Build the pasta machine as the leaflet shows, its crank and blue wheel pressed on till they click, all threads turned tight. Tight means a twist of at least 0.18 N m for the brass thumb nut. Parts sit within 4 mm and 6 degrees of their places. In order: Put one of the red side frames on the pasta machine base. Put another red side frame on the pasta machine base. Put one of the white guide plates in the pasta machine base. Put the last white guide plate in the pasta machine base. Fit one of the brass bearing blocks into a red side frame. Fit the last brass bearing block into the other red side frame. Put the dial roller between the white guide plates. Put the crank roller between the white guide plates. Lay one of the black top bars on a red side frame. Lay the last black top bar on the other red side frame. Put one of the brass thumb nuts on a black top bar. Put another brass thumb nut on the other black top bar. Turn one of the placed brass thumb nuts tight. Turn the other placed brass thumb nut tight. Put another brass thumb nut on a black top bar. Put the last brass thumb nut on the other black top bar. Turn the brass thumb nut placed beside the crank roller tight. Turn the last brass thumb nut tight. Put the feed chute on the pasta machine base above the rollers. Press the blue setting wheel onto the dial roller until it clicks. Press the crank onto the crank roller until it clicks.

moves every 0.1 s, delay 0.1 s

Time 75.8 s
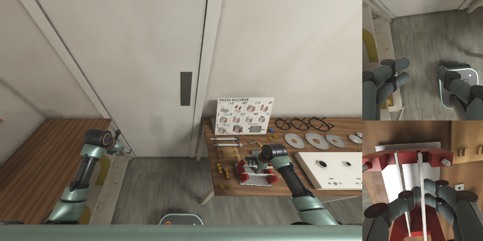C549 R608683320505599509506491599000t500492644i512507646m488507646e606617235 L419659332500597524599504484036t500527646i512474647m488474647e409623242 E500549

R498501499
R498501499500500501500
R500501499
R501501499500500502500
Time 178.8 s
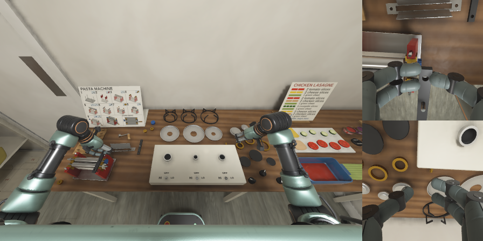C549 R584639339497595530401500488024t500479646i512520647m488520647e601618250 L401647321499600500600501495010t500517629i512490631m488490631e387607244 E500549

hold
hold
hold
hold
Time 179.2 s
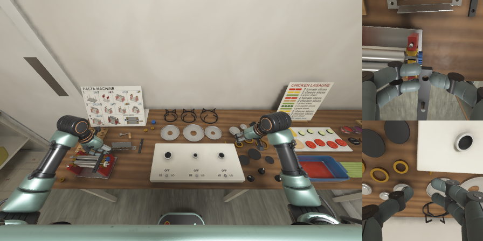C549 R584639340497595530401500488024t500479646i512520647m488520647e600618252 L401647323499600500600501495010t500517629i512490631m488490631e388608247 E500549

hold
hold
hold
L499507499
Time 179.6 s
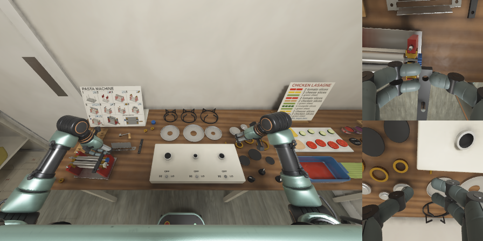C549 R584639340497595530401500488024t500479646i512520647m488520647e601618252 L401646323499600501600501495010t500517629i512490631m488490631e387607247 E500549

L498515500
L499518499
L499514498
L500508498501500500500
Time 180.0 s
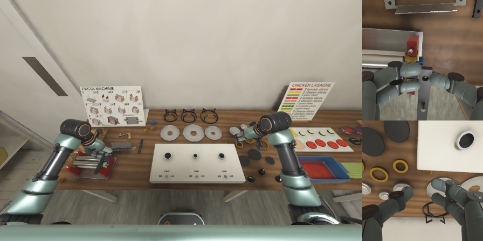C549 R584639340497595530401500488024t500479646i512520647m488520647e600618252 L400653322499600500600501495010t500517629i512490631m488490631e389610244 E500549

hold
hold
hold
hold
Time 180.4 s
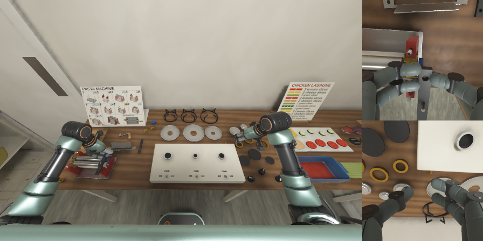C549 R584639340497595530401500488024t500479646i512520647m488520647e601618252 L400654322499600501600501495010t500517629i512490631m488490631e389610244 E500549

hold
hold
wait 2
L496499504499500500500
L492500509498500499500
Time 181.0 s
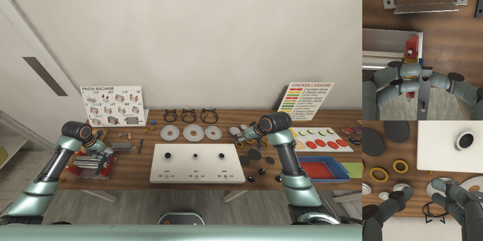C549 R584639340497595530401500488024t500479646i512520647m488520647e601618252 L400654323499600501600501495010t500517629i512490631m488490631e390610245 E500549

L489501512498500499500
L489502512498500499500
L492503509
L496503504
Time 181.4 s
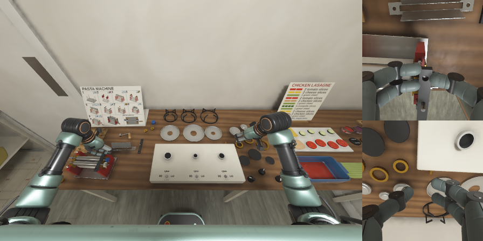C549 R584639340497595530401500488024t500479646i512520647m488520647e601618252 L396655328501600498600499495010t500517629i512490631m488490631e392611251 E500549

L498502501
L499500499
hold
hold
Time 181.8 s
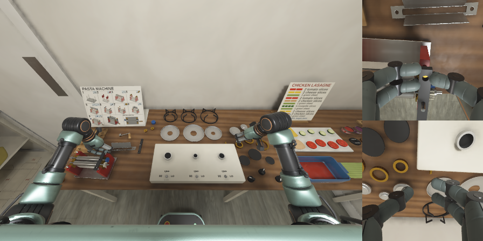C549 R584639340497595530401500488024t500479646i512520647m488520647e601618252 L395656329501600498600499495010t500517629i512490631m488490631e392611251 E500549

L500499499
L500500499
L500501498t500478484m500517489
L500502498
L500502499
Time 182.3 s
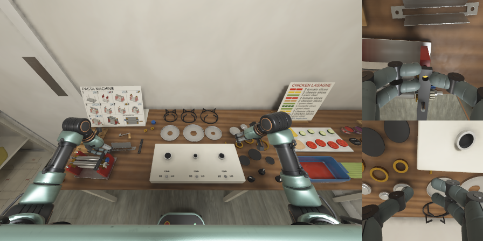C549 R584639340497595530401500488024t500479646i512520647m488520647e601618252 L395657328501600498600499495010t500517629i512490631m488490631e392611251 E500549

L500502499
hold
hold
L501499499
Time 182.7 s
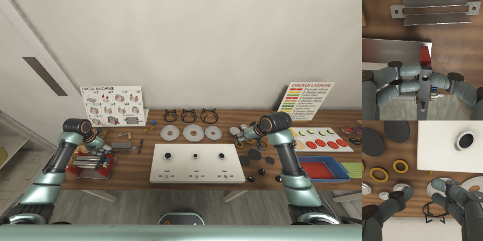C549 R584639340497595530401500488024t500479646i512520647m488520647e601618252 L395658329501600498600499495010t500517629i512490631m488490631e393611251 E500549

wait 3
L500504499
L500508499
L500510498
L500507498
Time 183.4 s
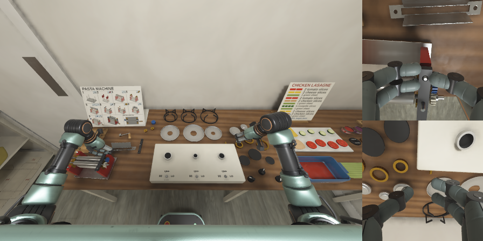C549 R584639340497595530401500488024t500479646i512520647m488520647e601618252 L395660329501600498600499495010t500517629i512490631m488490631e394612250 E500549

L501503499
hold
hold
L500500499t500483488i500515490m500513492
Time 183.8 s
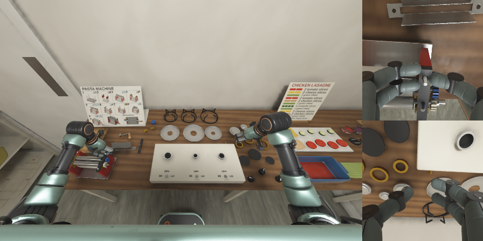C549 R584639340497595530401500488024t500479646i512520647m488520647e601618252 L395662329500600498600499495010t500517629i512490631m488490631e395613251 E500549

Lt500494497i500506498m500505498
Lt500501500i500499500m500499500
Lt500502500i500498500m500498500
Lt500503500i500497500m500497500
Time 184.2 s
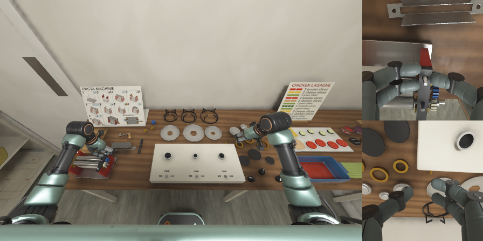C549 R584639340497595530401500488024t500479646i512520647m488520647e600618252 L395662329500600498600499495012t500518629i512489631m488489631e394613251 E500549

Lt500504500i500496500m500496500
Lt500505500i500491499m500492499
R500499499 Lt500502500i500493499m500492499
Lt500499501i500496500
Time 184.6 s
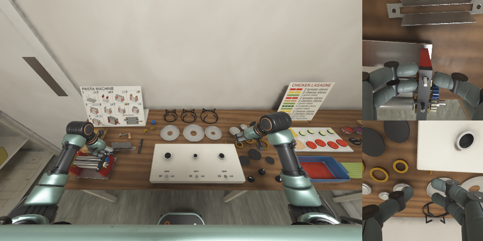C549 R584639340497595530401500488024t500479646i512520647m488520647e600618252 L395662328501600498600499495023t500523629i512483631m488483631e395613250 E500549

Lt500497501i500499500m500499500
hold
hold
L500487499t500502500i500497500m500498500
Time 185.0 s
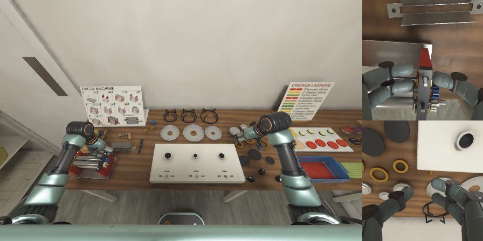C549 R584639340497595530401500488024t500479646i512520647m488520647e600618252 L395662328501600498600499495023t500520630i512481631m488480630e395613250 E500549

L500476502501499500500t500503500
L500474515504496499500
L502482529506492498500
L509501542506490499500
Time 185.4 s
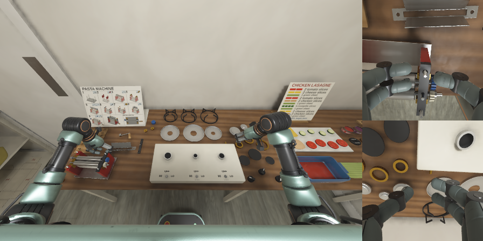C549 R584639340497595530401500488024t500479646i512520647m488520647e600618252 L395654333501600502600499499028t500523630i512478631m488478630e394611255 E500549

L519520548504490500500
L530529545502493501500
L538530539500497502500
L546528533498500503500
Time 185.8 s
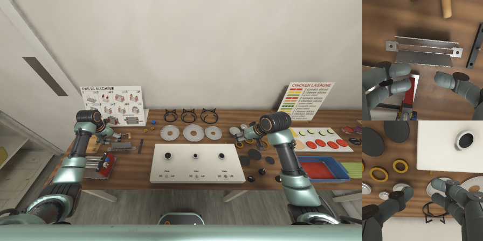C549 R584639340497595530401500488024t500479646i512520647m488520647e600618252 L403662351501600506599498511028t500523630i512478631m488478630e413616271 E500549

L551524528497503503500
L550519522497505504500
L546516516498507504500
L536512511498506503500
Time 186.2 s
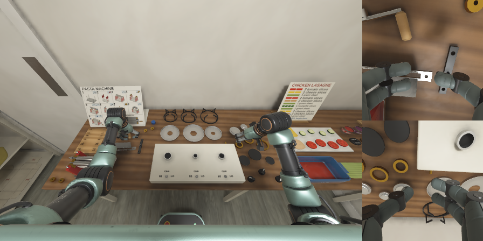C549 R584639340497595530401500488024t500479646i512520647m488520647e600618252 L423672363497600501600503506028t500523630i512478631m488478630e433614283 E500549

L525510506499504502500
L513505502500503501500
L504502499
hold
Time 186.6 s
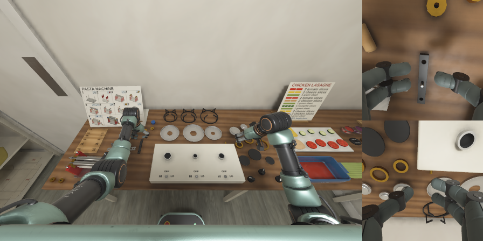C549 R584639340497595530401500488024t500479646i512520647m488520647e600618252 L432676365494600500600506500028t500523630i512478631m488478630e438612286 E500549

hold
hold
hold
L498499499
hold
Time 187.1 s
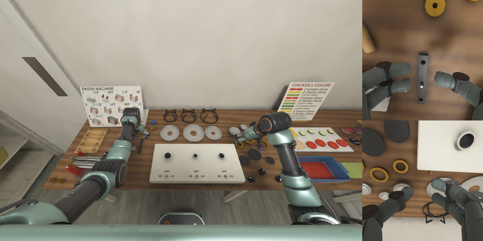C549 R584639340497595530401500488024t500479646i512520647m488520647e600618252 L432676366494600500600506500028t500523630i512478631m488478630e438612286 E500549

hold
hold
L500507499500499500500
L500516498
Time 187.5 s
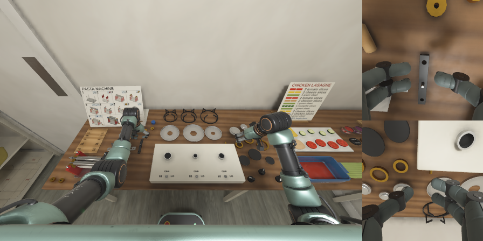C549 R584639340497595530401500488024t500479646i512520647m488520647e600618252 L432676366494600500600506500028t500523630i512478631m488478630e438612286 E500549

L501523498
L500524498
L500520498
L500513499
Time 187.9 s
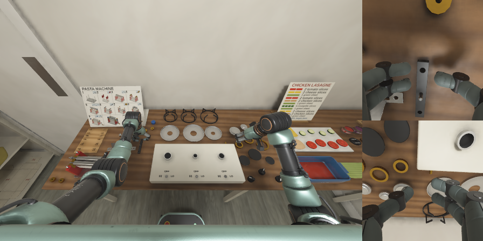C549 R584639340497595530401500488024t500479646i512520647m488520647e600618252 L432686365494600500600506501028t500523630i512478631m488478630e438611287 E500549

L500505499
hold
hold
Lt500502502
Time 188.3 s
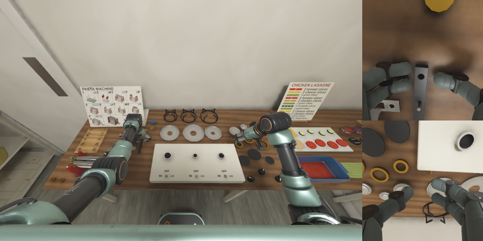C549 R584639340497595530401500488024t500479646i512520647m488520647e600618252 L432687366495600500600505501027t500522628i512478631m488478630e438610289 E500549

Lt500496502i500504500m500504500
Li500505500m500505500
L498503498i500505500
Lt500498501i500505500m500505500
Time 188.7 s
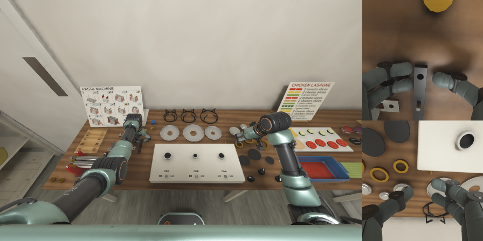C549 R584639340497595530401500488024t500479646i512520647m488520647e600618252 L433687366495600500600505501020t500519628i512481631m488481630e438610289 E500549

Li500505500m500505500
Lt500499501i500505500m500505500
Lt500498501i500505500m500505500
Lt500502501i500505500m500499500
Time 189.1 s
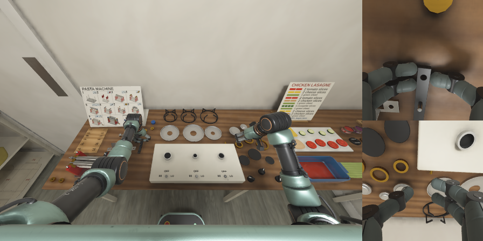C549 R584639340497595530401500488024t500479646i512520647m488520647e600618252 L432687366495600500600505501014t500517628i512487630m488486630e438610289 E500549

Lt500498500i500503499m500503499
Lt500489495i500509495m500509495
Lt500481489i500514491m500516491
Lt500480487i500516489m500517489
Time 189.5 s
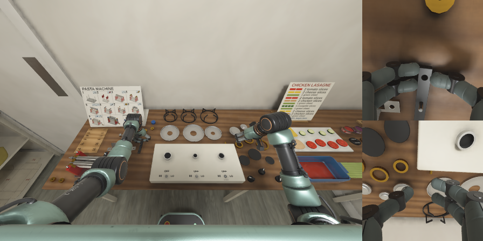C549 R584639340497595530401500488024t500479646i512520647m488520647e600618252 L432688366495600500600505501011t500516628i512489630m488488630e438610288 E500549

Lt500479487i500518490m500518490
Li500518489
hold
Lt500479486m500518489
hold
L498501497
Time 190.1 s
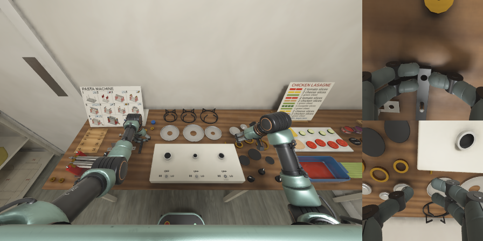C549 R584639340497595530401500488024t500479646i512520647m488520647e600618252 L432688366495600500600505501010t500516628i512488630m488488630e438610288 E500549

L498491498
L496477499500500500500
L488460501502499499500
L477450500502497499500
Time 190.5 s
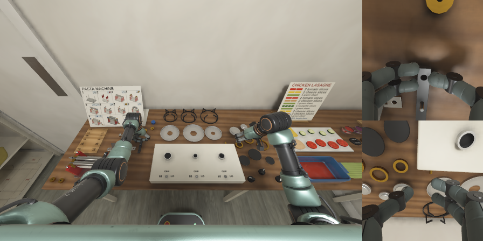C549 R584639340497595530401500488024t500479646i512520647m488520647e600618252 L432682366495600501600505501010t500515628i512488630m488488630e437612285 E500549

L463452495502496498500
L451456491502496498500
L446465485501497498500
L445468482501498498500
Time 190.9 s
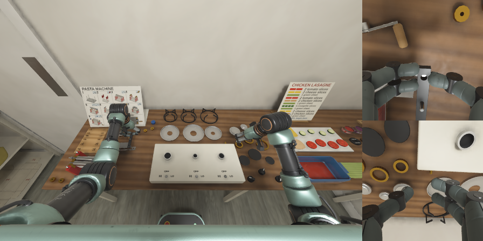C549 R584639340497595530401500488024t500479646i512520647m488520647e600618252 L415663364497600504600503506010t500515628i512488630m488488630e422612282 E500549

L445469477501499498500
L447470474501500498500
L448470471501501499500
L448470469500502500500
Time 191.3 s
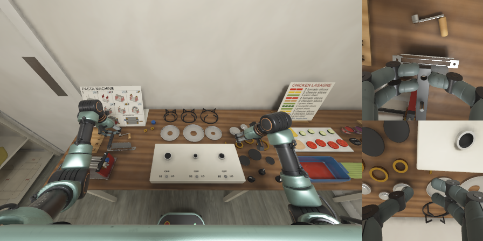C549 R584639340497595530401500488024t500479646i512520647m488520647e601618252 L393650355500600506600500507010t500515628i512488630m488488630e401608272 E500549

L450471466499503500500
L452473464498504500500
L453478459498505500500
L456487457497506500500
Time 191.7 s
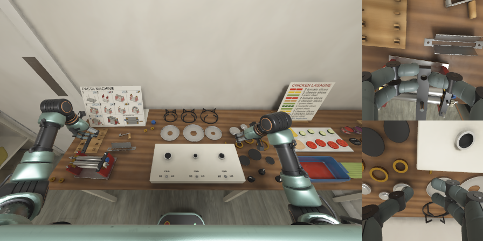C549 R584639340497595530401500488024t500479646i512520647m488520647e601618252 L372639341499600505600500502010t500515628i512488630m488488630e381596258 E500549

L468508463497505500500
L480528473498503500500
L492534483498502500500
L498529489
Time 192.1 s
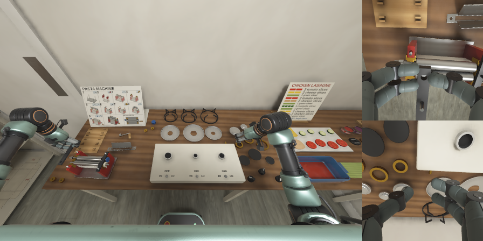C549 R584639340497595530401500488024t500479646i512520647m488520647e601618253 L360645328500600501600500496010t500515628i512488630m488488630e374590248 E500549

L501521493
L501514495500500501500
L501506496
hold
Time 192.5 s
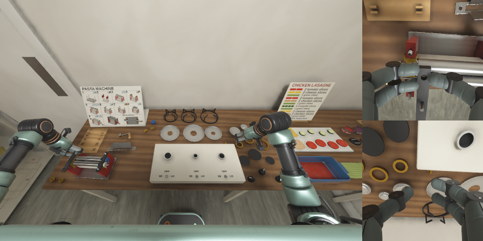C549 R584639340497595530401500488024t500479646i512520647m488520647e601618252 L360654325499600500600501495010t500515628i512488630m488488630e375592246 E500549

hold
hold
hold
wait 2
L502498499
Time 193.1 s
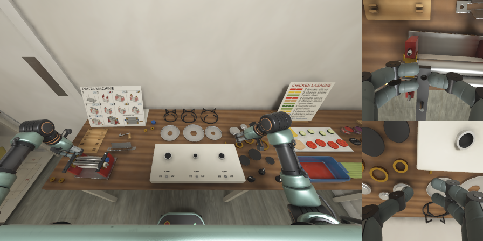C549 R584639340497595530401500488024t500479646i512520647m488520647e601618252 L360654325499600501600501496010t500515628i512488630m488488630e375592246 E500549

hold
hold
hold
L493500506499501499500
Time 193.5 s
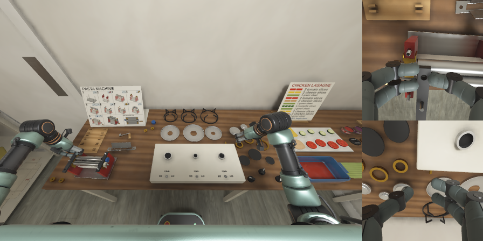C549 R584639340497595530401500488024t500479646i512520647m488520647e601618252 L360654325499600501600501495010t500515628i512488630m488488630e375592246 E500549

L486502513498501498500
L487504515498500498500
L492506510499500499500
hold
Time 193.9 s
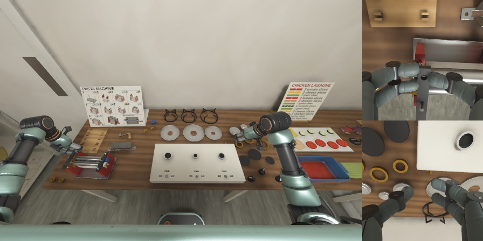C549 R584639340497595530401500488024t500479646i512520647m488520647e601618252 L355656330502600498600498495010t500515628i512488630m488488630e380596255 E500549

L499500499500500500500
hold
hold
L501499499
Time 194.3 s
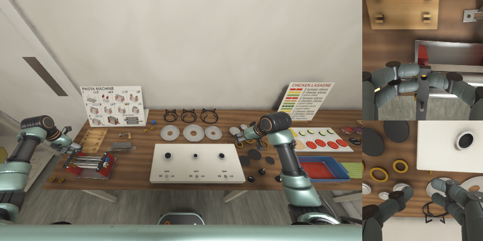C549 R584639340497595530401500488024t500479646i512520647m488520647e601618252 L354656330502600498600498495010t500515628i512488630m488488630e380596256 E500549

L501500500
L501501499
L501501499
L501501498
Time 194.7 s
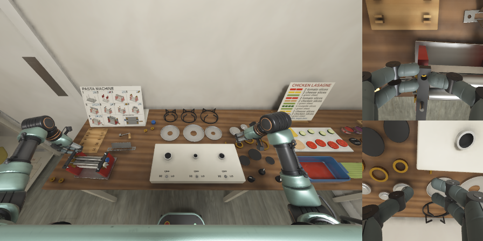C549 R584639340497595530401500488024t500479646i512520647m488520647e601618252 L354657330502600498600498495010t500515628i512488630m488488630e381597256 E500549

L501501499
hold
hold
hold
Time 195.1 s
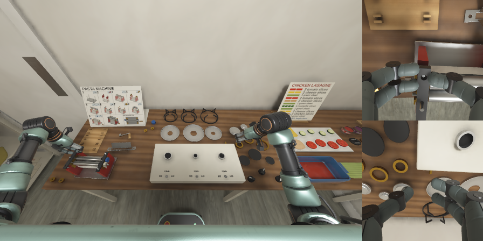C549 R584639340497595530401500488024t500479646i512520647m488520647e601618252 L355658331502600498600498495010t500515628i512488630m488488630e381597257 E500549

L501503498
L501508498
L501510498
L500507499
L501503499
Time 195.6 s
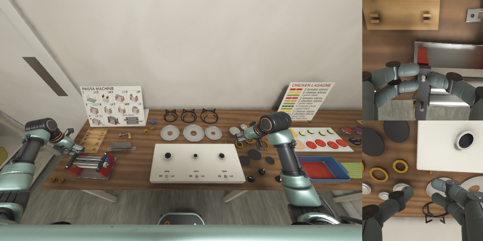C549 R584639340497595530401500488024t500479646i512520647m488520647e601618252 L355662330502600498600498495010t500515628i512488630m488488630e382598257 E500549

L501500499
hold
hold
Lt500489493i500510495m500510495
Lt500500501i500501500m500501500
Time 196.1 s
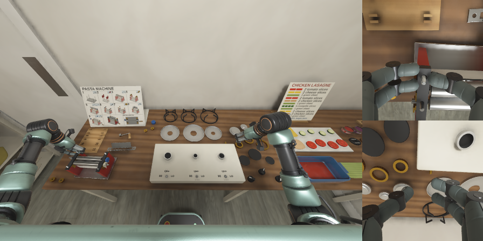C549 R584639340497595530401500488024t500479646i512520647m488520647e600618252 L354662331502600498600498495010t500515628i512488630m488488630e382599257 E500549

Lt500502500i500499500m500499500
Lt500503500i500497500m500497500
Lt500503499i500496500m500496500
Lt500504500i500493500m500494500
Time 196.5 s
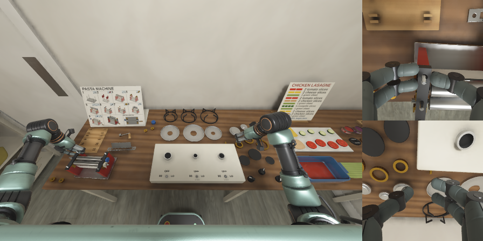C549 R584639340497595530401500488024t500479646i512520647m488520647e600618252 L354662331502600498600498495015t500518629i512487630m488486631e382599257 E500549

Li500493501
Lt500501500i500496500m500496500
Lt500499500i500499500
L501499499t500499501
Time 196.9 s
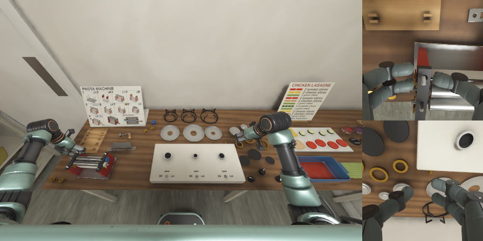C549 R584639340497595530401500488024t500479646i512520647m488520647e601618252 L355662330502600498600498495023t500521629i512481630m488481630e382599257 E500549

hold
hold
hold
L500490499m500501500
L500480498
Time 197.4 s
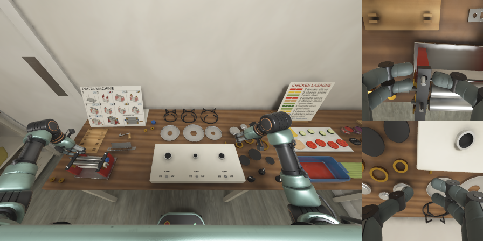C549 R584639340497595530401500488024t500479646i512520647m488520647e601618252 L355661330502600498600498495023t500520630i512481630m488481630e382598257 E500549

L496474494
L492474488
L490481484
L491489484
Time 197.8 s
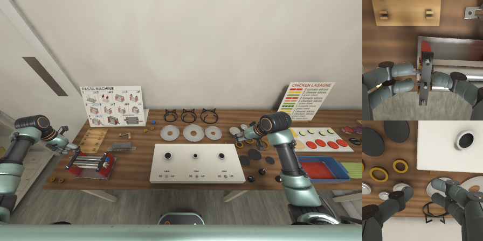C549 R584639340497595530401500488024t500479646i512520647m488520647e600618252 L352652327502600498600498495022t500520630i512481630m488481630e376592252 E500549

L495495489
hold
L501499499
hold
